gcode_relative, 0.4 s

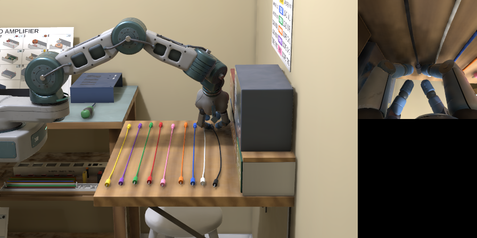R 707 211 28, 2 60 -80, -75 54 39, 28, tips 0 -24 158, 23 0 157, 0 24 158, -24 0 158. Base. Camera 670 -1697 604, -4 96 -29, 100 3 -2

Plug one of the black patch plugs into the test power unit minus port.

G91 G1 X-0.1 Y0.3 Z-6.0
M100 (index) 1.2 0.0 -0.4
